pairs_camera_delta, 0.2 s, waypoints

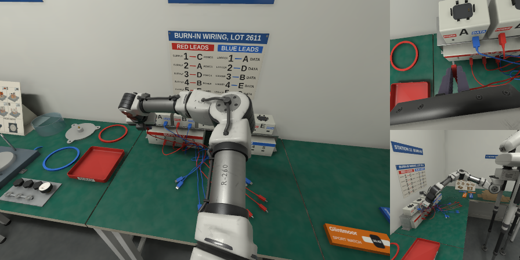R -215 -16 796, 0 31 95, 100 2 -1, 11. Base. Head 7 39. Camera 657, 0 -78 -63

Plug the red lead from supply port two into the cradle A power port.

position x=+4 y=-12 z=+57 rotation rx=+0.0 ry=+5.9 rz=+4.7 grip=-11 | base forward=+0 left=+0 turn_left=+0.0
